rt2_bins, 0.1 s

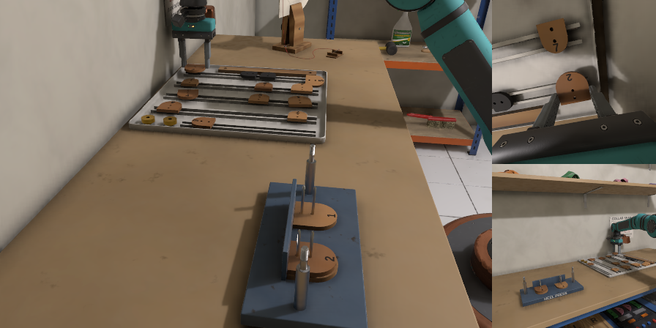R 959 -255 839, 0 0 -100, 100 5 0, 56. Camera 589 957 1213, 16 -86 -48, -98 -18 1

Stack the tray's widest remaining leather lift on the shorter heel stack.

0 122 140 143 128 128 134 143
